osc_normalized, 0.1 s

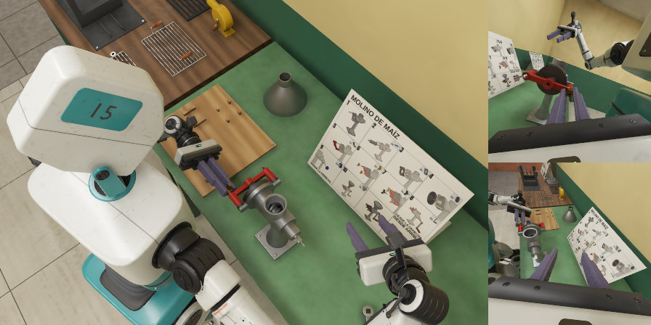R 341 -468 1156, 49 59 -64, 77 -64 0, 60. L 275 -105 1000, -26 -97 0, -84 22 49, 17. Base. Camera -42 -536 2096, 33 36 -88, 62 -78 -9

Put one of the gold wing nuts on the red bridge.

[0.000, 0.000, 0.000, 0.000, 0.000, 0.000, 0.06, 0.000, 0.000, -0.003, -0.006, -0.033, 0.000, 0.44, 0.000, 0.000, 0.000]
